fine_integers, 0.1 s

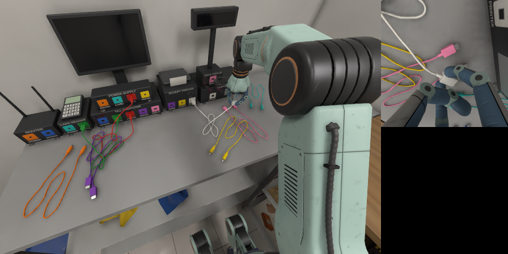R 543 -208 60, 7 -10 -99, 58 -80 12, 22, tips 0 28 102, 14 0 145, -14 0 144. Base. Head -21 47. Camera 90 182 490, 64 -24 -73, -35 -94 0
54322,-20768,5966,28757,9344,526,2150,0,2836,10194,1400,24,14462,-1388,26,14446,0,0,0,-3603,8199

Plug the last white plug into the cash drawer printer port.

54928,-19266,5669,27494,12241,829,684,0,2742,10275,-988,-256,13194,987,-351,13083,0,4,0,-3596,8199
